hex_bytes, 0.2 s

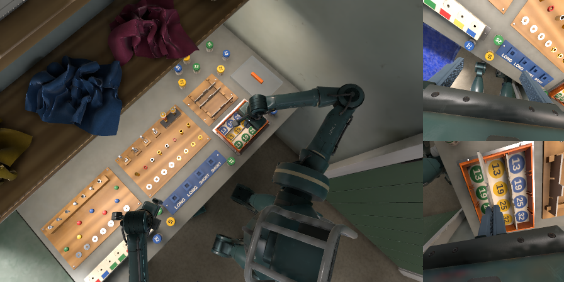R 149 1142 335, -7 100 -6, -71 0 71, 2. L -213 1007 -47, 0 100 0, 38 0 93, 110. Base. Camera 1239, 0 97 23, 100 0 0

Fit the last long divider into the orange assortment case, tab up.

7F07E18A47F97F9801FF3800800800800800800000800800800
